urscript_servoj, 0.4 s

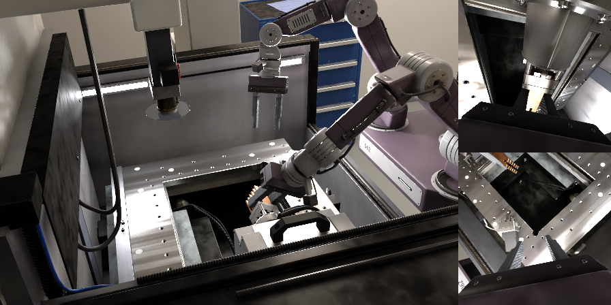R joints 12 17 94 21 64 100, 463 -187 1066, 17 30 -94, 86 -50 0, 54. L joints 4 32 94 50 38 42, 579 101 1009, 44 -44 -78, 87 0 49, 25. Torso joints 642. Camera 842 991 1728, -18 -83 -52, -97 25 -6
servoj([0.2055, 0.3011, 1.6350, 0.3664, 1.1195, 1.7442]) # right
rq_move(129) # right
servoj([0.0773, 0.5568, 1.6377, 0.8763, 0.6693, 0.7360]) # left
rq_move(197) # left
set_torso([0.642])

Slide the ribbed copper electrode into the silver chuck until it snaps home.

servoj([0.1888, 0.2962, 1.6385, 0.3609, 1.1144, 1.7603]) # right
servoj([0.1205, 0.5497, 1.6392, 0.8636, 0.6861, 0.7142]) # left
rq_move(255) # left
